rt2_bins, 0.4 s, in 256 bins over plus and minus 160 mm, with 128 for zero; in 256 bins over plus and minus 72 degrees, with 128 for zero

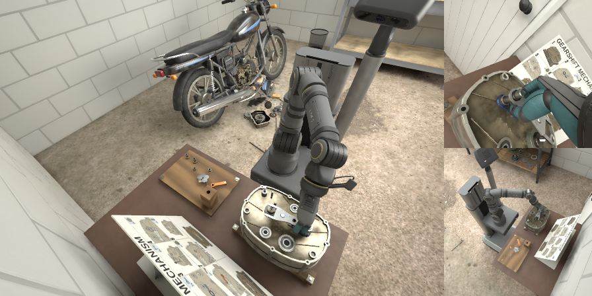R 402 193 120, 0 -3 -100, 99 12 -1, 1, tips 12 34 102, 16 47 103, 4 47 103. Base. Camera 700 189 695, -52 -44 -73, -60 79 -6

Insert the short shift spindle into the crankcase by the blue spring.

0 128 128 128 128 128 129 176 129 114 130 129 139 129 128 141 130 128 128 128
